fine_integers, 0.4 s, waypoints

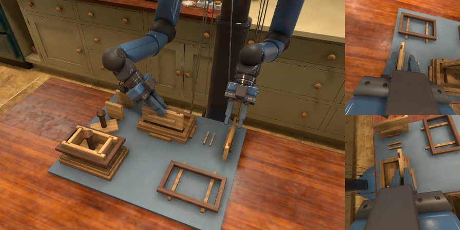R 584 -158 125, 7 70 -71, 99 -11 -1, 11. L 584 77 124, 74 -8 -67, -11 -99 0, 32. Base. Camera 1209 50 719, -70 -19 -69, -27 96 0
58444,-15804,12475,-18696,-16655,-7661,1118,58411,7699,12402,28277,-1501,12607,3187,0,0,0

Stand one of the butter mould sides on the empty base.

58392,-15741,11365,-18719,-16640,-7662,0,58432,7694,12468,28330,-1607,12512,3187,-20,24,3
